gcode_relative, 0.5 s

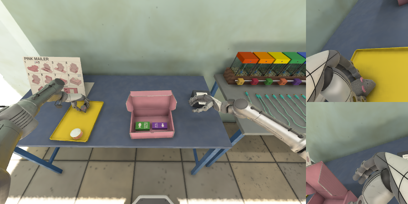R 609 -228 166, -10 90 -42, 100 9 -4, 48, tips 13 19 134, 25 83 135, 7 83 135, -11 84 131. L 712 493 23, 0 0 -100, -68 73 0, 32, tips 14 -25 134, 25 -73 135, 7 -75 136, -11 -68 131. Base. Head 0 48. Camera 135 0 729, 67 0 -75, 0 -100 0

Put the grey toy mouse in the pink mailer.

T1 G91 G1 X-0.1 Y0.3 Z0.2 A0.0 B0.0 C0.0 S47.9
T2 G91 G1 X-8.7 Y-11.9 Z57.9 A0.1 B0.1 C0.5 S17.4
